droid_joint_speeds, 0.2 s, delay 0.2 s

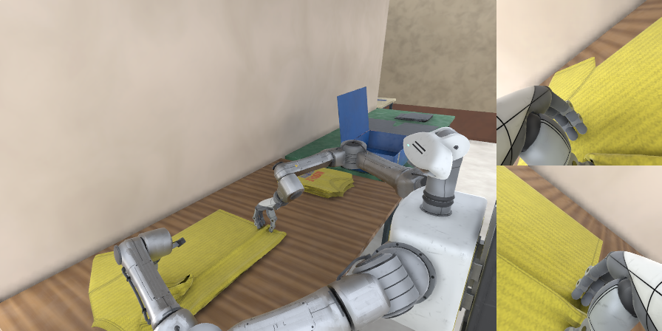R joints 82 50 -75 102 -124 74 -105, 641 -89 25, 1 0 -100, 100 0 1, 38, tips 14 24 134, 25 77 135, 6 78 135, -11 78 131. L joints 46 59 -23 75 -122 70 -167, 741 403 28, 1 0 -100, -100 0 -1, 37, tips 14 -24 134, 25 -78 135, 7 -78 135, -11 -78 132. Torso joints 567. Base. Camera -41 820 741, 60 -71 -36, -77 -64 -2

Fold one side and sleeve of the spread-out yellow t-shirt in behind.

[0.00, -0.04, -0.01, -0.14, -0.12, -0.10, -0.04, 0.63, 0.000, 0.000, 0.000, 0.000, 0.000, 0.000, 0.000, 0.000, 0.000, 0.000, 0.000, 0.000, 0.06, -0.13, 0.06, -0.22, -0.09, -0.16, -0.13, 0.64, 0.000, 0.000, 0.000, 0.000, 0.000, 0.000, 0.000, 0.000, 0.000, 0.000, 0.000, 0.000, -0.001, 0.000, 0.000, 0.00]
